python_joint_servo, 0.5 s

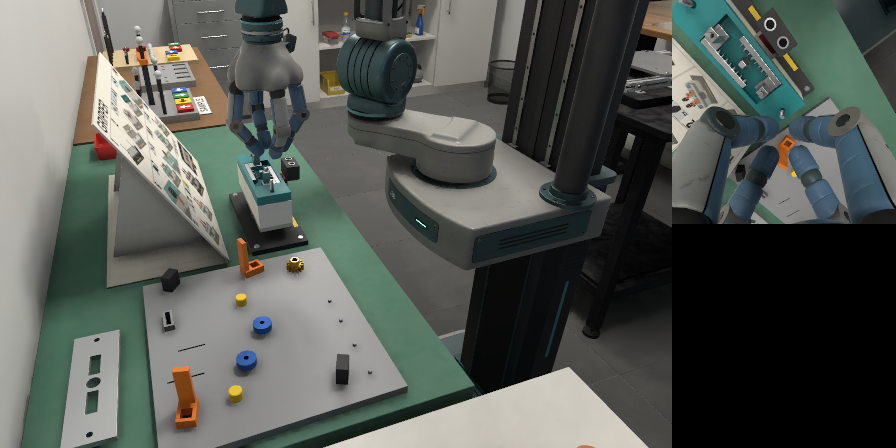R joints 53 -79 -12 123 1 69 -70, 398 -16 1036, 1 0 -100, -11 99 0, 21, tips 0 -20 157, 20 0 157, 0 20 158, -20 0 157. Torso joints 591. Base. Camera 574 739 1359, -30 -80 -53, -93 36 -1
arm.servo_j([0.917, -1.384, -0.201, 2.139, 0.018, 1.199, -1.227])
arm.gripper.move(0.021)
arm.move_thumb(0.000, -0.020, 0.157)
arm.move_index(0.020, 0.000, 0.157)
arm.move_middle(0.000, 0.020, 0.158)
arm.move_ring(-0.020, 0.000, 0.157)
torso.move(0.591)
base.move(0.000, 0.000, 0.000)

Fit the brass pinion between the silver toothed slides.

arm.servo_j([0.738, -1.446, 0.029, 2.275, 0.003, 0.835, -1.095])
